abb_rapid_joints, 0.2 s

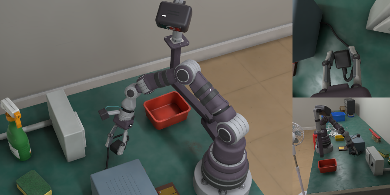R joints 70 53 20 86 -14 39 106, 258 -211 69, 41 20 -89, 44 -90 0, 35. Camera 570 687 1209, -30 -65 -70, -91 41 1
MoveAbsJ [69.5,52.7,20.1,85.7,-14.2,39.3,105.9], vmax, fine, tool0;
g_MoveTo 35.4;

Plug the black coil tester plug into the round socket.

MoveAbsJ [69.5,53.4,19.6,83.6,-15.4,42.4,103.2], vmax, fine, tool0;
g_MoveTo 0.2;
